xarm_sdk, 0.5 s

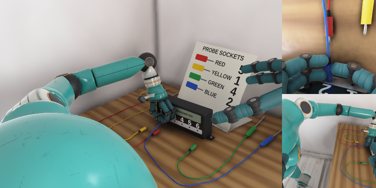R 332 -59 354, -24 87 -42, 94 32 13, 126, tips 0 -75 146, 12 74 147, -12 74 147. L 539 390 23, 4 -34 -94, -5 94 -34, 4, tips 0 11 128, 12 -9 130, -12 -10 130. Camera -27 -306 545, 51 76 -41, 81 -58 -6
right.set_servo_cartesian([332.1, -59.4, 353.9, 163.2, -64.1, 124.2])
right.set_gripper_position(850)
right.move_thumb(0.0, -74.9, 145.6)
right.move_index(11.5, 73.6, 146.7)
right.move_middle(-11.5, 73.6, 146.7)
left.set_servo_cartesian([539.5, 389.5, 23.4, -160.2, 1.4, -176.4])
left.set_gripper_position(25)
left.move_thumb(0.0, 11.3, 128.1)
left.move_index(11.5, -8.9, 129.5)
left.move_middle(-11.5, -10.1, 130.0)

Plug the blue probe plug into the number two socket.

right.set_servo_cartesian([331.0, -59.4, 354.1, 163.1, -64.1, 124.3])
left.set_servo_cartesian([536.8, 389.5, 23.3, -160.2, 1.1, -176.5])
left.set_gripper_position(112)
left.move_thumb(0.0, 18.1, 129.8)
left.move_index(11.5, -17.1, 130.7)
left.move_middle(-11.5, -16.9, 130.6)
